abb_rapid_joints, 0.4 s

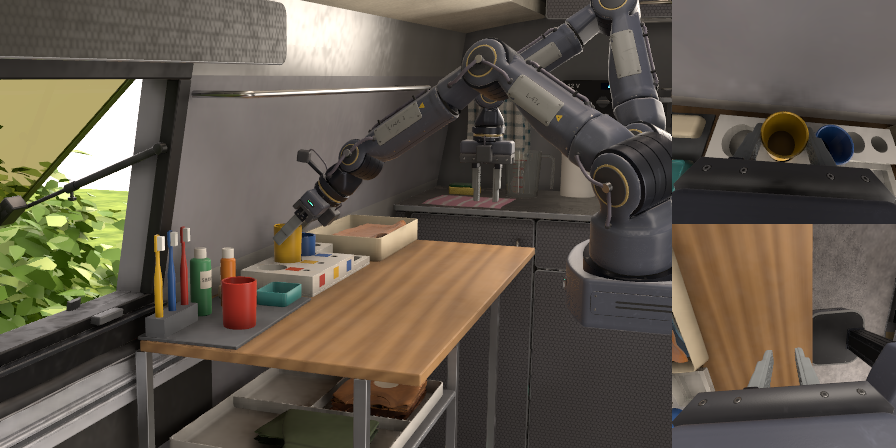R joints 28 16 26 113 -33 56 -74, 392 -285 982, 0 0 -100, -100 0 0, 30. L joints -37 73 -39 66 -1 13 28, 735 19 922, 71 0 -71, 0 -100 0, 56. Torso joints 540. Base. Camera 6 1689 1239, 35 -92 -16, -94 -35 0
T_ROB_R: MoveAbsJ [28.4,15.8,25.5,113.3,-33.1,55.7,-74.1], vmax, fine, tool0;
T_ROB_R: g_MoveTo 30.4;
T_ROB_L: MoveAbsJ [-37.4,72.7,-39.3,65.7,-0.8,12.9,27.8], vmax, fine, tool0;
T_ROB_L: g_MoveTo 56.1;
Set_torso [540.3];
Set_base [0.0,0.0,0.0];

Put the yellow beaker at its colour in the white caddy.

T_ROB_L: MoveAbsJ [-37.0,74.6,-39.5,65.7,-0.5,11.2,28.3], vmax, fine, tool0;
T_ROB_L: g_MoveTo 52.5;
Set_base [0.0,-0.2,0.0];
